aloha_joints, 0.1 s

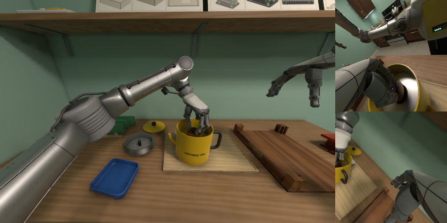R joints 0 96 55 112 102 -104 28, 409 -538 291, 0 0 -100, 100 0 0, 104, tips 9 -10 133, 25 112 135, 7 113 135, -11 113 131. L joints 104 8 -53 64 125 -93 -59, 506 -233 148, 1 0 -100, 81 59 0, 20, tips 15 -30 134, 27 -66 136, 7 -68 135, -11 -44 68. Torso joints 558. Base. Head -14 24. Camera 144 -27 411, 89 -22 -41, -24 -97 0
[1.814, 0.146, -0.917, 1.114, 2.174, -1.616, -1.022, 0.20, 0.015, -0.030, 0.134, 0.027, -0.066, 0.136, 0.007, -0.068, 0.135, -0.011, -0.044, 0.068, -0.001, 1.681, 0.953, 1.963, 1.772, -1.814, 0.496, 1.00, 0.009, -0.010, 0.133, 0.025, 0.112, 0.135, 0.007, 0.113, 0.135, -0.011, 0.113, 0.131, 0.558, 0.000, 0.000, 0.000, -0.244, 0.419]

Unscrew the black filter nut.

[1.804, 0.274, -1.002, 1.352, 2.108, -1.341, -0.643, 0.05, 0.016, -0.043, 0.131, 0.025, -0.060, 0.134, 0.007, -0.064, 0.134, -0.011, -0.044, 0.065, 0.000, 1.683, 0.954, 1.961, 1.773, -1.815, 0.496, 1.00, 0.009, -0.010, 0.133, 0.025, 0.112, 0.135, 0.007, 0.113, 0.135, -0.011, 0.113, 0.131, 0.557, 0.000, 0.000, 0.000, -0.246, 0.421]
